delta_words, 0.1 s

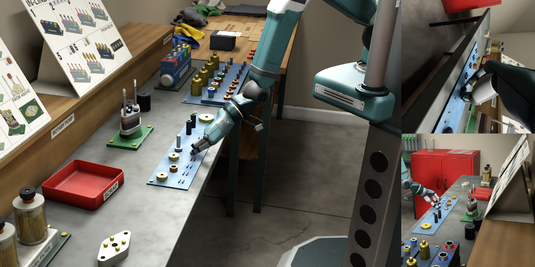R 9 652 1286, -62 73 30, -43 1 -90, 4, tips 15 33 124, 16 60 125, 6 44 73. Base. Camera 1472, 1 42 91, 100 -3 0

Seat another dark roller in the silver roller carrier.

R right 0 close 4t501508498i501492498m500500497 B500500500
